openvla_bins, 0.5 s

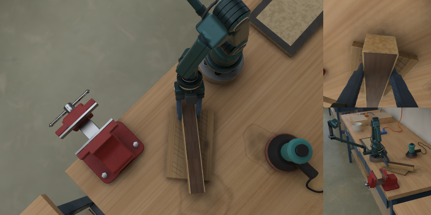R 84 24 989, 5 63 77, 100 -9 1, 45. Camera 1017, 0 -19 -98

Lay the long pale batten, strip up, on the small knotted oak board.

128 128 129 129 128 128 213
